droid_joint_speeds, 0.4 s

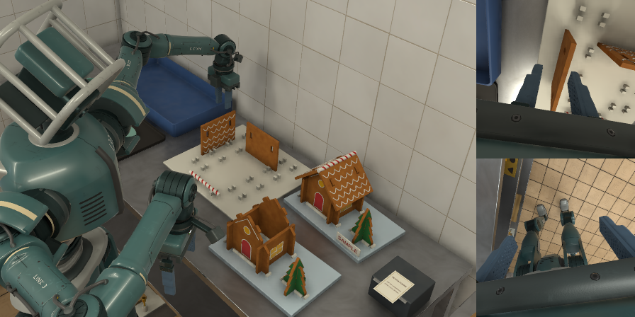R joints 104 38 -83 123 -72 97 -93, 336 -108 1170, 0 0 -100, 0 -100 0, 110. L joints 70 108 -88 67 -78 77 14, 184 743 1028, 0 0 -100, 84 -55 0, 35. Torso joints 496. Base. Camera 634 -852 2061, -19 77 -61, 97 26 2

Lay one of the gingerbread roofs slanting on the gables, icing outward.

[0.01, 0.00, 0.01, -0.01, 0.01, 0.01, 0.00, 0.00, 0.01, 0.09, -0.18, 0.34, -0.01, -0.21, 0.22, 0.76, -0.004, 0.000, 0.000, 0.000]
